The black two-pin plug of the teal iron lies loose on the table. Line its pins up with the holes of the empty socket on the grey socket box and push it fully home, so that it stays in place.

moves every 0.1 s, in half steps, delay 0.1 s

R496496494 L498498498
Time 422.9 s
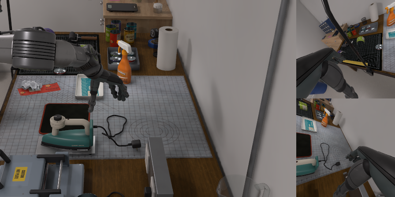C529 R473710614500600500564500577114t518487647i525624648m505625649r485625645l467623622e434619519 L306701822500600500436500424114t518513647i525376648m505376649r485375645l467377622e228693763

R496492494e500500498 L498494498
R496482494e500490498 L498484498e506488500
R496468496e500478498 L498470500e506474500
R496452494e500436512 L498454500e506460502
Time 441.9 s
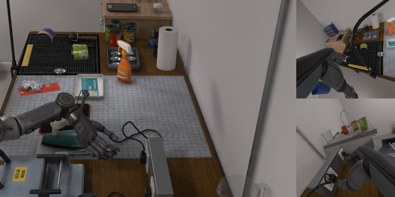C529 R484745598586551505506501400060t518517649i525595649m505595650r485595645l467597630e379712562 L306665823500600500436500424114t518513647i525376648m505376649r485375645l467377622e228656763

hold
hold
hold
hold
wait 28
done
